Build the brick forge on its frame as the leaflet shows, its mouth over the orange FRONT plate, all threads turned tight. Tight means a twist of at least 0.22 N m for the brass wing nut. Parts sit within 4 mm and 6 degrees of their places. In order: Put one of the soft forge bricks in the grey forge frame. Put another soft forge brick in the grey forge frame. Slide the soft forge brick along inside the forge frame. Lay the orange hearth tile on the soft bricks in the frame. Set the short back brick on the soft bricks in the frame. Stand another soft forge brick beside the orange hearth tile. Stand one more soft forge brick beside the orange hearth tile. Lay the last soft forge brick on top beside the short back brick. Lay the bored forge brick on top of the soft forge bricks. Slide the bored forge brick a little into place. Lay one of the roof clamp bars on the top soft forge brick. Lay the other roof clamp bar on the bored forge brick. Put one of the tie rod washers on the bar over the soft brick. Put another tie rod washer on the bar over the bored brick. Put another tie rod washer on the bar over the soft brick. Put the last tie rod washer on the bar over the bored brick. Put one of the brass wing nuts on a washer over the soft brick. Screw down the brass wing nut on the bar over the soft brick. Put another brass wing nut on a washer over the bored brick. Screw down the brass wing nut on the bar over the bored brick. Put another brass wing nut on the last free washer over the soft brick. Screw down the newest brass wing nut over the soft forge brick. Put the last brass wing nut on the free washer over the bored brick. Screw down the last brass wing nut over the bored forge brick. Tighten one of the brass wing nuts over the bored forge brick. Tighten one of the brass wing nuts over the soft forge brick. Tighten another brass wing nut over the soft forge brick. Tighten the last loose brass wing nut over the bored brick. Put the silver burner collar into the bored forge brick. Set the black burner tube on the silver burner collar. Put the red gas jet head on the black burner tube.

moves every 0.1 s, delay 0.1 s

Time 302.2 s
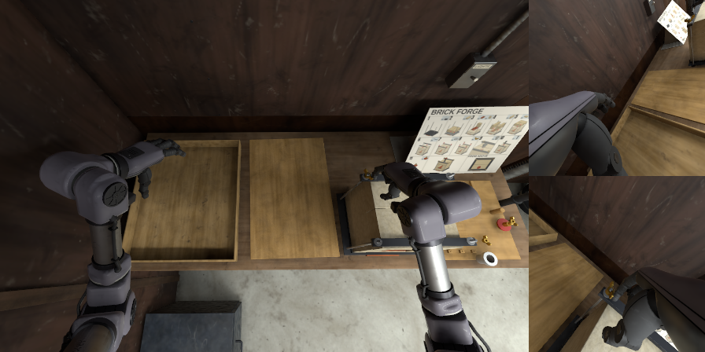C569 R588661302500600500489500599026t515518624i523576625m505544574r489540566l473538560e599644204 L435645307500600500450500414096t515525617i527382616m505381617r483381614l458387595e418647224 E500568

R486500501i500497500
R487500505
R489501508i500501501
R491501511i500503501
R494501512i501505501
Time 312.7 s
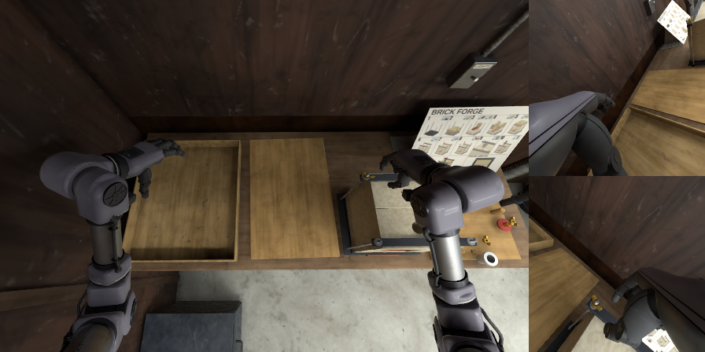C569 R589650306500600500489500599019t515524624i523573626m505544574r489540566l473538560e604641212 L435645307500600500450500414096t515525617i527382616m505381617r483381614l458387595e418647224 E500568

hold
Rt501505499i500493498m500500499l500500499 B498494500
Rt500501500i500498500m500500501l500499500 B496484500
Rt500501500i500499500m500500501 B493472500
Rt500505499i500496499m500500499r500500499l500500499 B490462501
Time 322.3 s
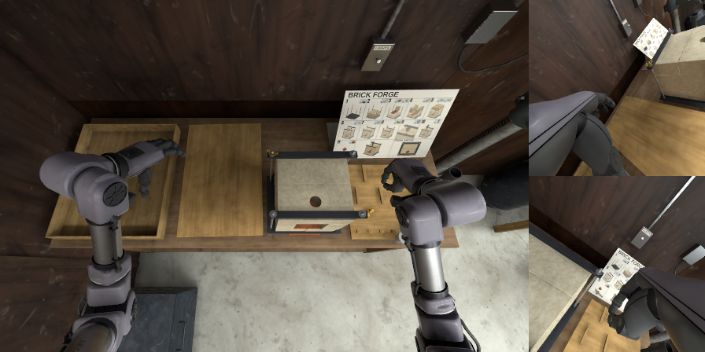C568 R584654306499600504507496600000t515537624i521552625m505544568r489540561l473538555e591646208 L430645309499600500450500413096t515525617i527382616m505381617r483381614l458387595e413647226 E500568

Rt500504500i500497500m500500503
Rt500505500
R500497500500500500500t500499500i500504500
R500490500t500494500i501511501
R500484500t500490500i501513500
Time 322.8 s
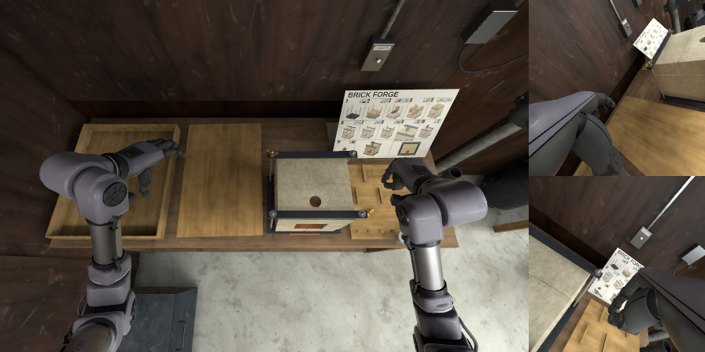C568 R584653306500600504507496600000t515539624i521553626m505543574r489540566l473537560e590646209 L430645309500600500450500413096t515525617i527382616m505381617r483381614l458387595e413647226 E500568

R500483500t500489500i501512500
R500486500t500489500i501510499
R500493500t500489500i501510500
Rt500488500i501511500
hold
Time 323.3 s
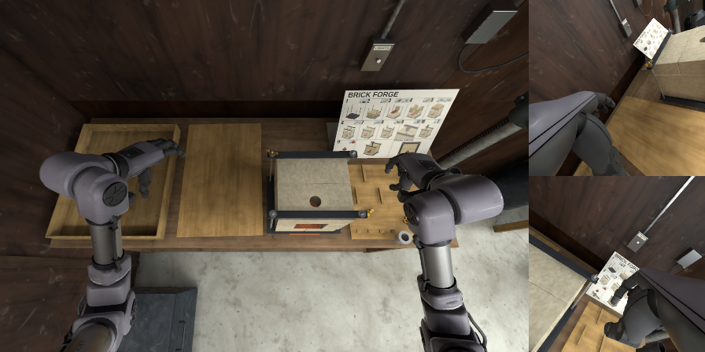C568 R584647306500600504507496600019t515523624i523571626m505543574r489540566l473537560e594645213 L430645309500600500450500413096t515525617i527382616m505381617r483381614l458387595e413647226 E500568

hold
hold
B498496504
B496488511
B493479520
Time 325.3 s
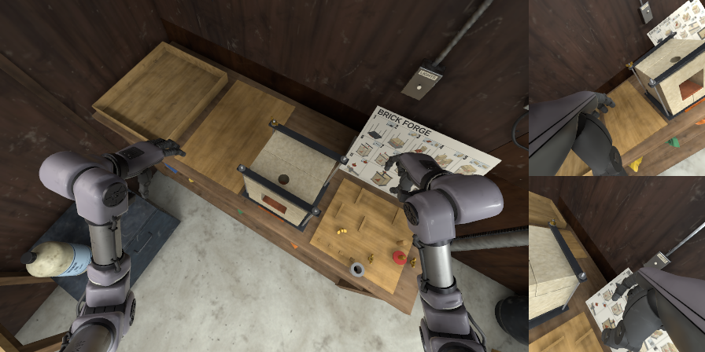C568 R586643307500600503505497600029t515516624i523577626m505543574r489540566l473537560e595641213 L432642307500600500452500413096t515525617i527382616m505381617r483381614l458387595e413644226 E500568

B486460538
B489468531
B491475524
B494484516
B497492508
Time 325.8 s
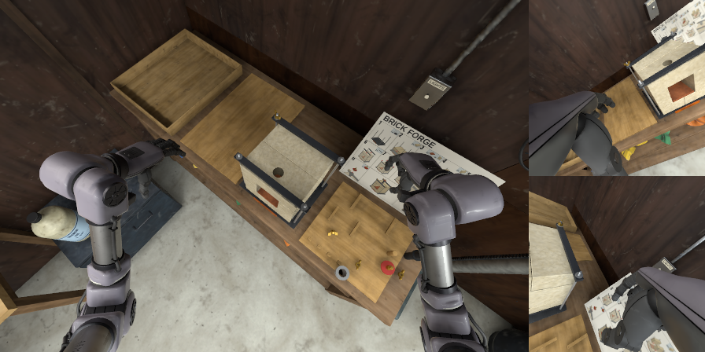C568 R588642305500600504507496600029t515516624i523577626m505543574r489540566l473537560e598640212 L434641308500600500450500413096t515525617i527382616m505381617r483381614l458387595e416643225 E500568

hold
hold
hold
hold
R500501499500499500500
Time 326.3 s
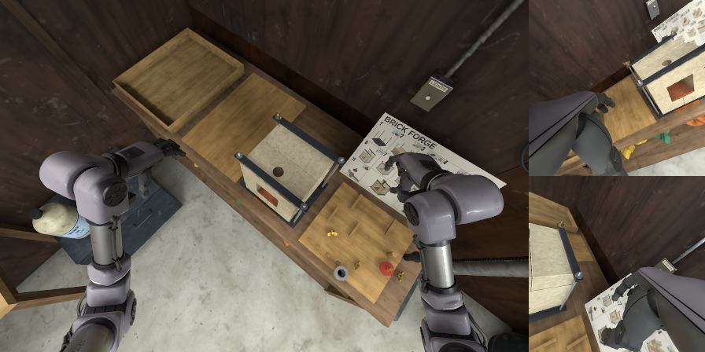C568 R587642305500600504507496600029t515516624i523577626m505543574r489540566l473537560e598640212 L433641308500600500450500413096t515525617i527382616m505381617r483381614l458387595e416643225 E500568

R498508496502496498500
R495516493505492496500
R492522489506488495500
R492525487507486493500
R492528486508485493500
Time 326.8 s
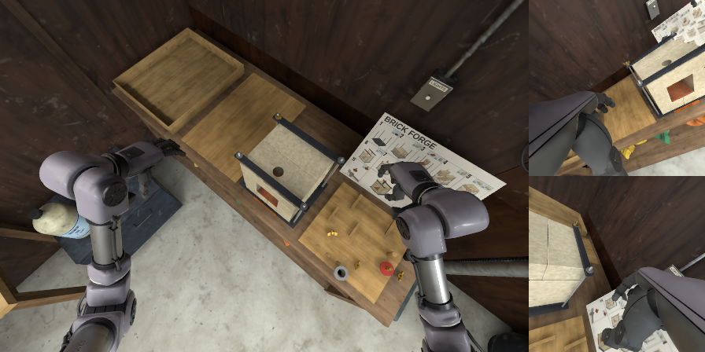C568 R586649302506599511492489599029t515516624i523577626m505543574r489540566l473537560e597641203 L434641308500600500450500413096t515525617i527382616m505381617r483381614l458387595e416643225 E500568

R491529486508484493500
R493527487508485493500
R492528487508485494500
R492528487507485494500
R493527487507485493500
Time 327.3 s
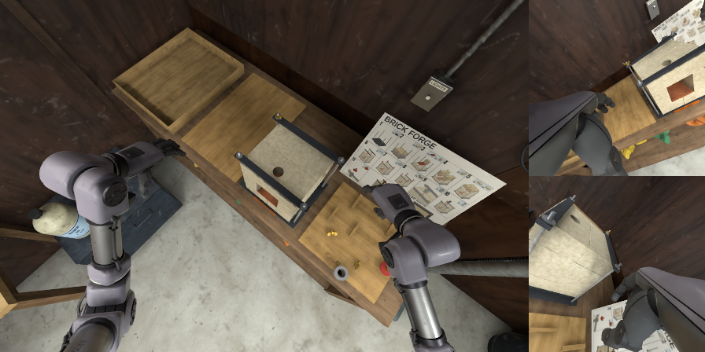C568 R581665295513595528462478590029t515516624i523577626m505543574r489540566l473537560e593639183 L433641308500600500450500413096t515525617i527382616m505381617r483381614l458387595e416643225 E500568

R492528487508485493500
R493529486508485493500
R493528487508484493500
R493528487507484494500
R493528487507485494500
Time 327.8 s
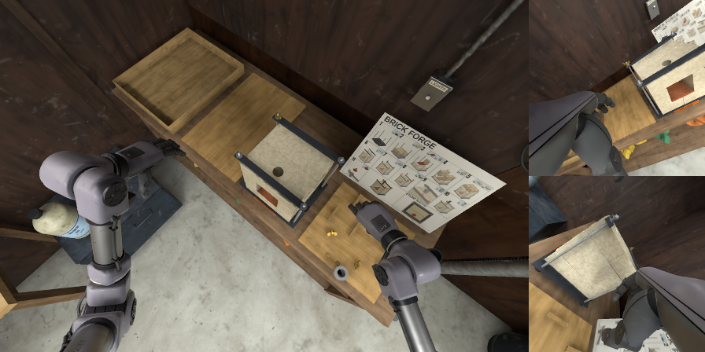C568 R577680289515588546435474571029t515516624i523577626m505543574r489540566l473537560e590636171 L433641308500600500450500413096t515525617i527382616m505381617r483381614l458387595e416643225 E500568

R493528486508485493500
R493527487508485493500
R494528487507484493500
R494529487507483493500
R493527487507484493500
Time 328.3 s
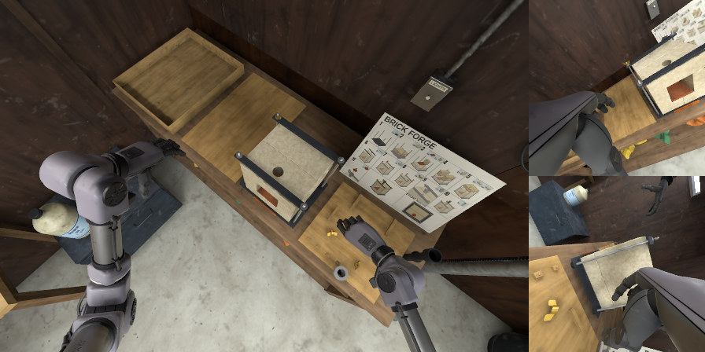C568 R573695282510578562414475545029t515516624i523577626m505543574r489540566l473537560e592633167 L433641308500600500450500413096t515525617i527382616m505381617r483381614l458387595e417643225 E500568

R493527488507484493500
R493528488507484493500
R494528488507484493500
R494528488507484494500
R496526492505488496500
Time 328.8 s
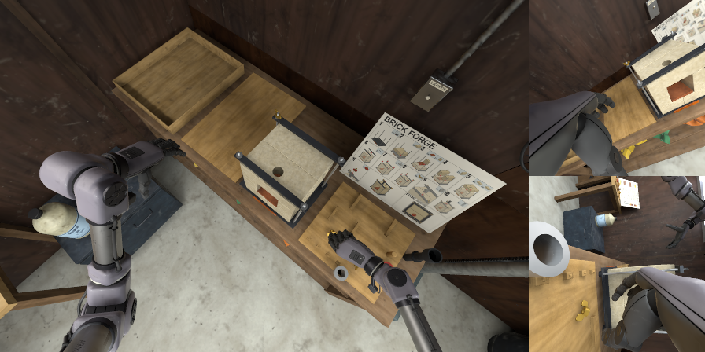C568 R569710275501567574403484516029t515516624i523577626m505543574r489540566l473537560e595633170 L433641308500600500450500413096t515525617i527382616m505381617r483381614l458387595e417643225 E500568

R497524495503493498500
R498516498501496499500
R499509500
hold
hold
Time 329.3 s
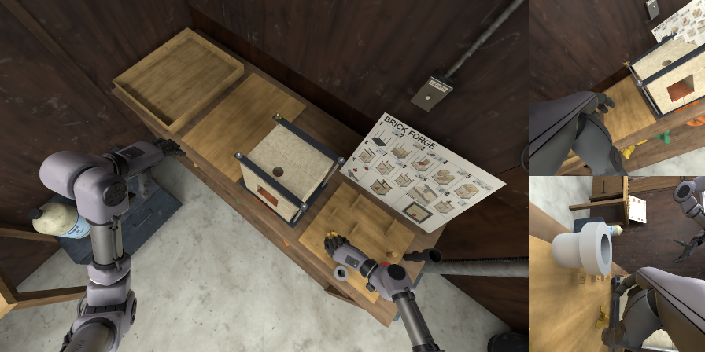C568 R568719273496564577401487506029t515516624i523577626m505543574r489540566l473537560e593637176 L433641308500600500450500413096t515525617i527382616m505381617r483381614l458387595e417643225 E500568

hold
R500506505500499500500
R500512510500498500500
R499511512
R499508508
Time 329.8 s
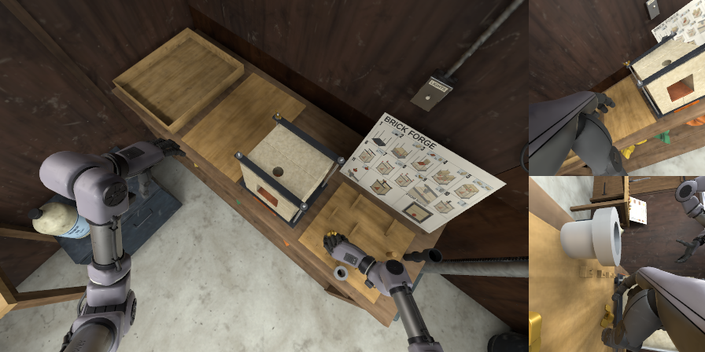C568 R568723276494564577401487504029t515516624i523577626m505543574r489540566l473537560e591639179 L433641308500600500450500413096t515525617i527382616m505381617r483381614l458387595e417643225 E500568

R499507506
R500506506
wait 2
Rt503505500i500496500
Rt502506500i499495500
hold
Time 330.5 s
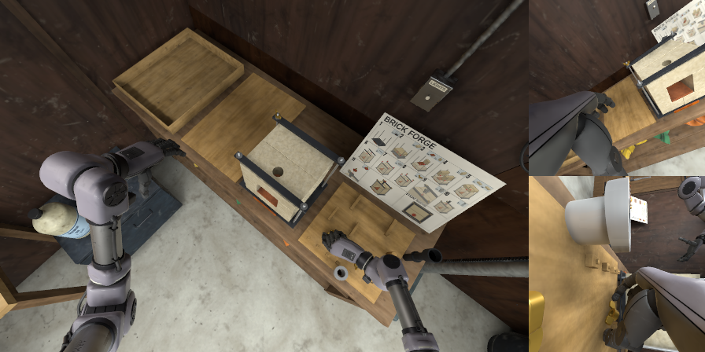C568 R568725279494564577401487504029t513516624i523577626m505543574r489540566l473537560e589641183 L434641308500600500450500413096t515525617i527382616m505381617r483381614l458387595e416643225 E500568

Rt502505500i499494500
Rt502504500i500494500
Rt502504500i500493499
Rt501504500i499493499
Rt501504500i499492499
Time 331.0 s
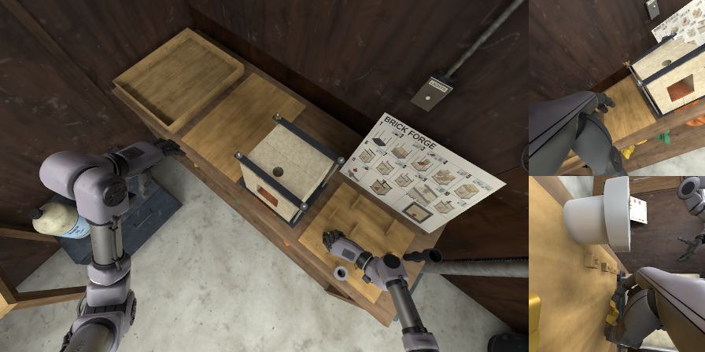C568 R567725279494564577401486504021t514522624i523574626m505543574r489540566l473537560e589641183 L433641308500600500450500413096t515525617i527382616m505381617r483381614l458387595e416643225 E500568

Rt502502500i500495499r500500499
Rt502502499m500500498r500500498l500501498
Rt502504499i500494499m500500497r500500497l500500498
Rr500500497l500500498
Rm500500497l500500498
hold
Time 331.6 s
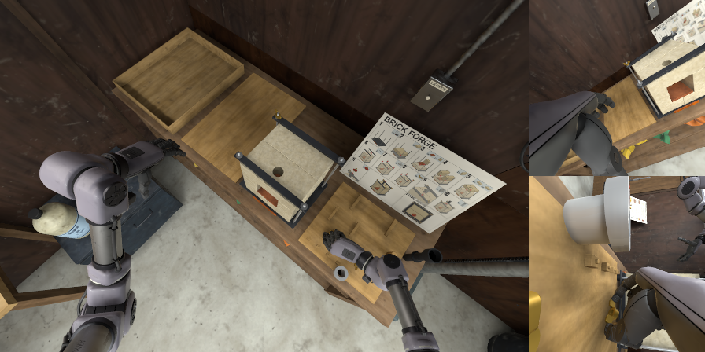C568 R567725279494564577401486504019t514523624i523573626m505543571r489540564l473538558e589641184 L433641308500600500450500413096t515525617i527382616m505381617r483381614l458387595e416643225 E500568

Rr500501499
R501499499498500499500
R501493500494500499500
R500490501490500499500
R500492503486500499500
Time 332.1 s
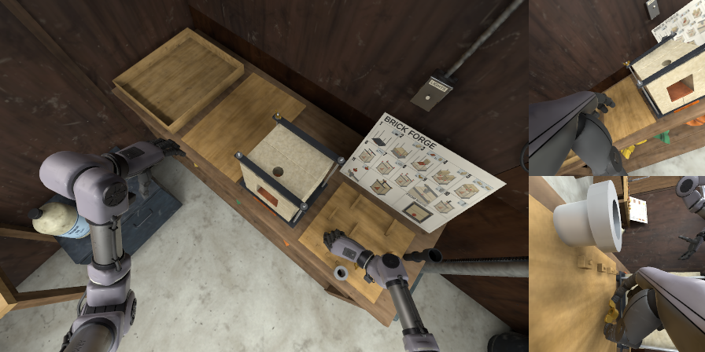C568 R568724279494567574401487504019t515523624i523572626m505543569r489541562l473538556e590641183 L433641308500600500450500413096t515525617i527382616m505381617r483381614l458387595e416643225 E500568

R499497503483500499500
R500498504482500498500t500504500
R500498504482500498500
R500499504481500498500
R499499504482500499500
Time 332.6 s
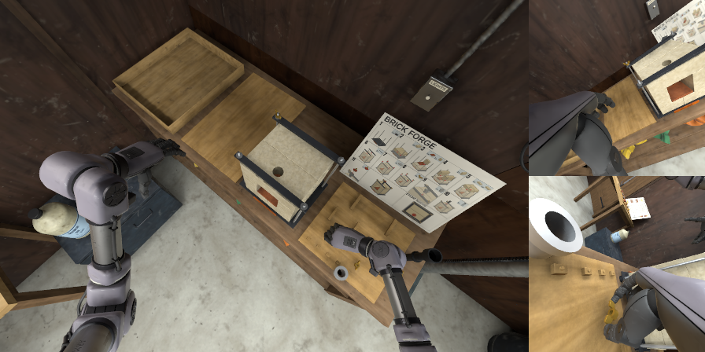C568 R568722280496588547401492507020t514523625i523571626m505543569r489541562l473538556e586643186 L433641308500600500450500413096t515525617i527382616m505381617r483381614l458387595e416643225 E500568

R499499504482501499500
R500500503482500498500
R500500503482500498500
R500500504482500499500
R500500504482500499500
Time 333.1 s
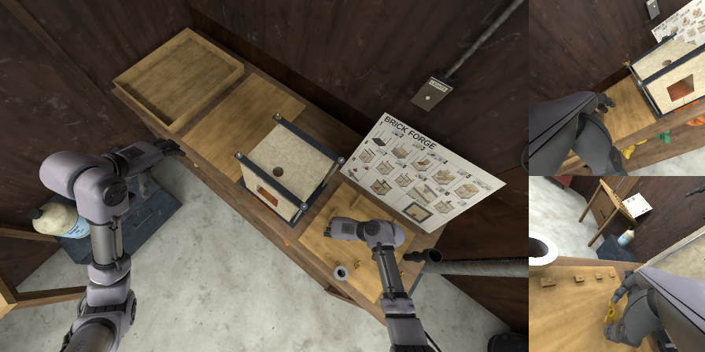C568 R568722280499599515400498510019t514523625i523571626m505543569r489541562l473538556e582646199 L433641308500600500450500413096t515525617i527382616m505381617r483381614l458387595e417643225 E500568

R499500504481500498500
R499501504482500498500
R499501504482500499500
R500501504482500499500
R500501504482500498500
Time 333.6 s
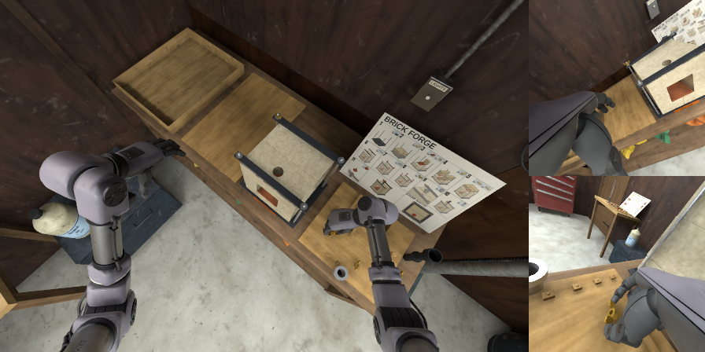C568 R568723281501598480401503510019t514523625i523571626m505543569r489541562l473538556e576647216 L433641308499600500450500413096t515525617i527382616m505381617r483381614l458387595e417643225 E500568

R500501503482500498500
R500503503484500499500
R500505503489500499500
R499505501494500499500
hold
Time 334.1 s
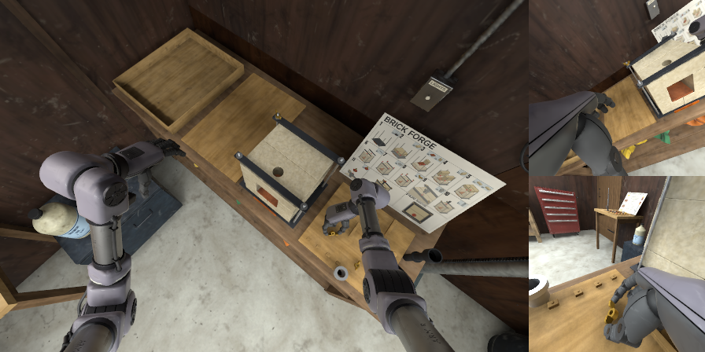C568 R568724281503589454401508508019t514523625i523571626m505543569r489541562l473538556e572643236 L433641308500600500450500413096t515525617i527382616m505381617r483381614l458387595e417643225 E500568

hold
hold
R500501500
R500502499
R500503499
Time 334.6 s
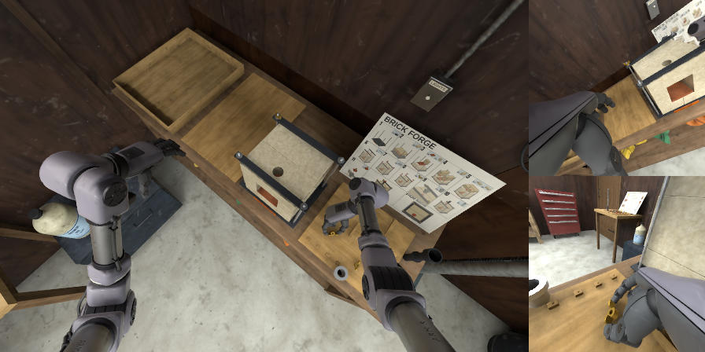C568 R568725281504588453401508508019t514523625i523571626m505543569r489541562l473538556e571643238 L433641308500600500450500413096t515525617i527382616m505381617r483381614l458387595e416643225 E500568

R500502500t501504499i500496499
R500500500
Ri500498500
hold
hold
Rt500501500i500499500
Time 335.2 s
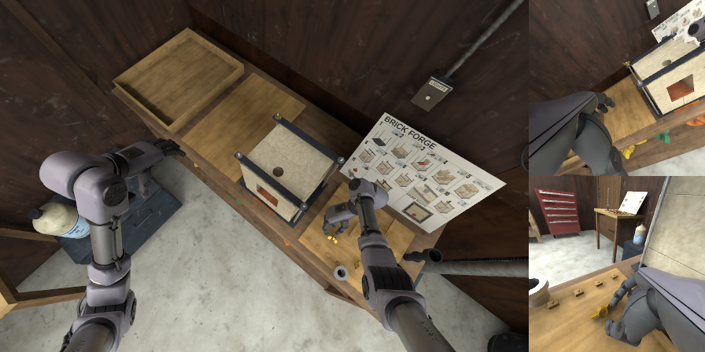C568 R568725281504588453401508508011t516528624i522565625m505543569r489541562l473538556e571643238 L433641308500600500450500413096t515525617i527382616m505381617r483381614l458387595e416643225 E500568

hold
Ri500499500
R500500502t500501500i500499500
R500500503t500500501i500499501m500500505r500499504l500500503
R499501503t500502501i500497501
R499501502t499500501i500499501l500500503
R500501502t499494500i500507500
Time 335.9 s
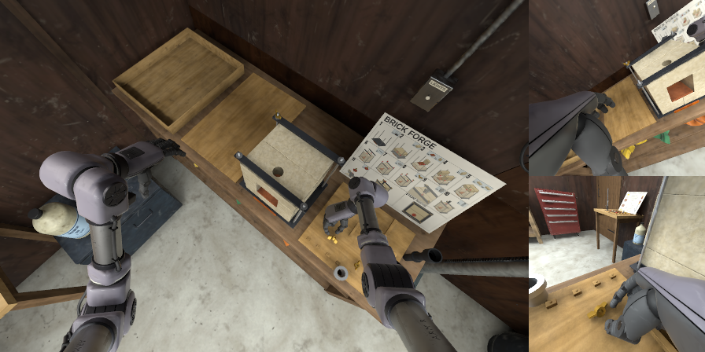C568 R567725282503588453401508508009t516529625i522562626m505543574r489540565l473538559e571642239 L433641308500600500450500413096t515525617i527382616m505381617r483381614l458387595e416643225 E500568

R500502501t499489499i501513499
Rt499484499i502519499
Rt499484499i502518499
Rt500493500i501515500
Rt500500501i501510500
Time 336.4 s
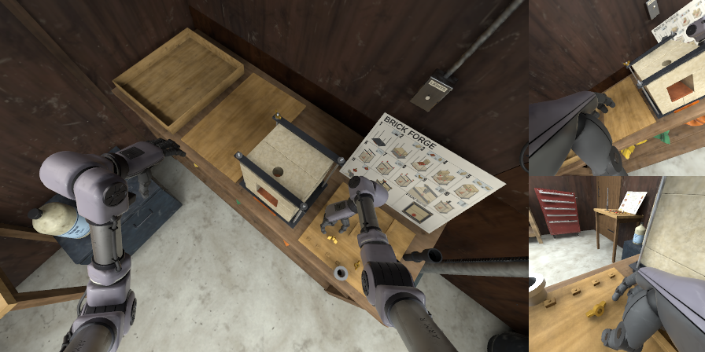C568 R568725283503588454401508508033t515513624i523579624m505543574r489540566l473538560e571642240 L433641308500600500450500413096t515525617i527382616m505381617r483381614l458387595e416643225 E500568

R499495499t500504501
R499486499501500500500i500503501
R500483497504500500500t500502500i499494501
R501485495508500501500i499491501
R501490495509500501500
